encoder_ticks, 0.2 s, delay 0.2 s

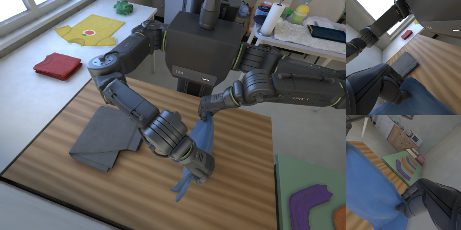R joints 94 8 -80 70 110 -69 -34, 521 109 244, 0 0 -100, -7 100 0, 2, tips 15 29 104, 18 45 106, 2 42 107, -11 39 103, -24 40 92. L joints 118 62 -102 139 115 -52 -12, 318 94 244, 1 0 -100, -7 100 0, 3, tips 12 -25 105, 18 -42 105, 3 -41 106, -11 -40 103, -23 -40 92. Torso joints 664. Base. Camera 710 62 712, -59 -13 -80, -31 95 7
3112,2143,1136,2845,3295,1258,1664,2,15,29,104,18,45,106,2,42,107,-11,39,103,-24,40,92,3389,2749,893,3635,3361,1452,1906,3,12,-25,105,18,-42,105,3,-41,106,-11,-40,103,-23,-40,92,664,0,0,2048

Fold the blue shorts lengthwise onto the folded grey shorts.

3163,2145,1122,2851,3342,1249,1675,0,19,66,82,15,22,94,5,28,98,-11,39,102,-24,40,92,3432,2749,933,3630,3423,1417,1926,0,18,-66,83,14,-19,92,5,-28,98,-11,-39,102,-23,-40,92,664,0,0,2048
